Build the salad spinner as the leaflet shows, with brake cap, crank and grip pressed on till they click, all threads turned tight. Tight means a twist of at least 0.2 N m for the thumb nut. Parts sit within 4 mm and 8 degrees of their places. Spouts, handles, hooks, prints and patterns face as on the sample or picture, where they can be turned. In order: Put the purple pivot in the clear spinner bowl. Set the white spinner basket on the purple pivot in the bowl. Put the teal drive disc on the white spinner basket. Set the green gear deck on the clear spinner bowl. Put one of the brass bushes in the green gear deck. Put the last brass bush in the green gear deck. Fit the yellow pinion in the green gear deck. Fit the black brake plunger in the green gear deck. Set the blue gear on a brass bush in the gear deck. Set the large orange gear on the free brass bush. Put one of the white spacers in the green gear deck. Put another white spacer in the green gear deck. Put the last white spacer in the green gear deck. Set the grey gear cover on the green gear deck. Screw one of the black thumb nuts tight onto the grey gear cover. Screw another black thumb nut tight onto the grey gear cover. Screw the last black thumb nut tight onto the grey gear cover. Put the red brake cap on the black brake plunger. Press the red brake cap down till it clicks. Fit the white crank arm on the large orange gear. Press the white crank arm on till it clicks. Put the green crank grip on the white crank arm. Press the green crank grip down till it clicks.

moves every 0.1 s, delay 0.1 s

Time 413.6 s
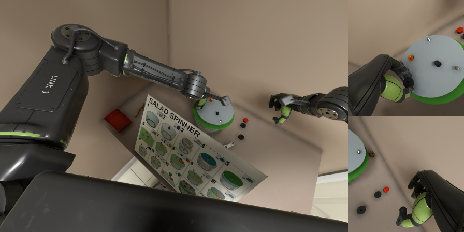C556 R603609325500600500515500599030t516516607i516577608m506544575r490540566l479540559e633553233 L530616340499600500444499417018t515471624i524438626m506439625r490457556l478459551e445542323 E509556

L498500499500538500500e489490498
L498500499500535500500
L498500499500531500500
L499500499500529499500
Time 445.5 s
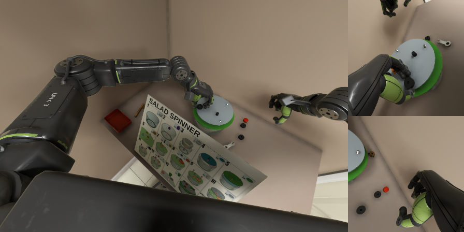C556 R603610324500600500515500599030t516516607i516577608m506544575r490540566l479540559e633552232 L530617340499600501402499482032t515477625i524430625m506430625r490460566l478461559e433560321 E509556

L499498500500461499500
L499499500500458500500
L500498500500452500500
L500498500500448499500e536507502
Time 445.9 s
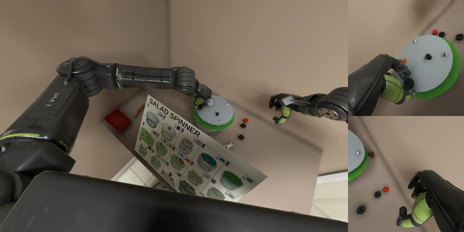C556 R603610324500600500515500599030t516516607i516577608m506544575r490540566l479540559e634552232 L530617340499600500428499431032t515477625i524430625m506430625r490460566l478461559e436561321 E509556

L499499499500447499500
L498499499500447500500
L499499499500447501500e549508494
L499500499500451501500e547504492
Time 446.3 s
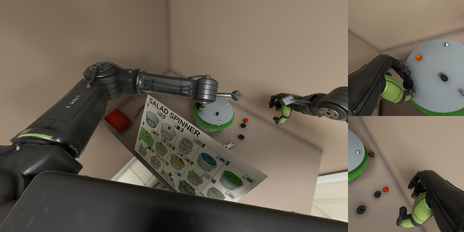C556 R603609324500600500515500599030t516516607i516577608m506544575r490540566l479540559e633552232 L530616340501600500496500400032t515477625i524430625m506430625r490460566l478461559e451565321 E509556

L498499498499458501500e539495493
L498499498499472500500e527492495
L498499499500487500500
L498499499
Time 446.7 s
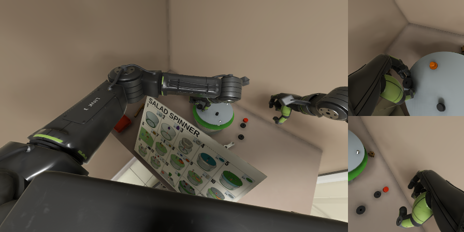C556 R602610325500600500515500599030t516516607i516577608m506544575r490540566l479540559e633552233 L530616340500600500553500415032t515477625i524430625m506430625r490460566l478461559e466564319 E509556

hold
Lt500498500i500501500m500501500
L499499499t500494500i500505500m500504500
L498499498m500504500
